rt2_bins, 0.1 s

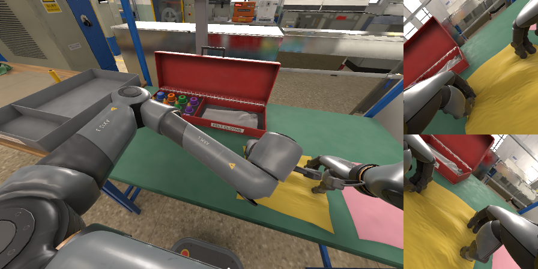R 400 -271 17, 0 1 -100, 100 -2 0, 43, tips 17 17 124, 26 78 125, 6 75 125, -13 40 67. L 411 -93 17, 0 0 -100, -100 1 0, 0, tips 20 -51 117, 25 -61 124, 6 -56 121, -13 -41 58. Base. Head 14 46. Camera 128 20 418, 68 17 -72, 25 -97 0

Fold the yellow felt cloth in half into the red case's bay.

0 128 128 128 128 128 128 103 128 124 127 128 132 128 128 132 128 128 128 128 128 128 128 128 128 128 255 128 132 129 128 124 129 128 125 129 128 128 128 128 128 128 128 128
